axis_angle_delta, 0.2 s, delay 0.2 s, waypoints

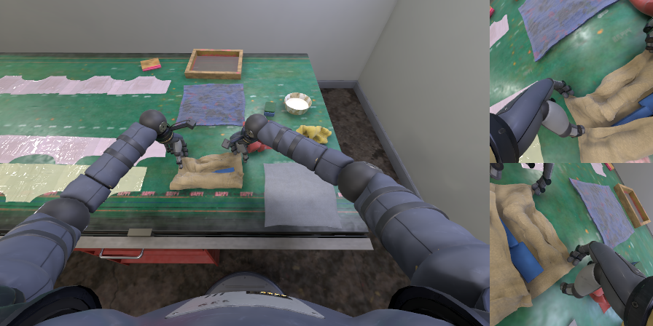R 602 17 870, -14 -10 -99, 81 56 -17, 46, tips 15 16 125, 24 77 125, 6 77 125, -10 40 66, -21 39 59. L 576 242 881, -36 -10 -93, -92 -11 37, 71, tips 15 -4 125, 24 -89 125, 6 -90 125, -10 -40 66, -21 -39 59. Base. Head 0 55. Camera 120 0 1504, 57 0 -82, 0 -100 0

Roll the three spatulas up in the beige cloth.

right position: 0.2 -0.2 -0.4; rotation: -0.16 -0.34 -0.93 0.4; gripper: 4.6; thumb: 0.0 0.0 0.0; index: 0.0 0.1 0.0; middle: 0.0 0.1 0.0; ring: 0.0 0.0 0.0; little: 0.0 0.0 0.0
left position: 0.8 0.6 -0.2; rotation: 0.77 0.57 0.28 0.7; gripper: 7.3; thumb: 0.0 0.0 0.0; index: 0.0 0.0 0.0; middle: -0.1 -0.5 0.1; ring: 0.0 0.0 0.0; little: 0.0 0.0 -0.1
base: 0.0 0.0 0.0
head: -0.3 0.0
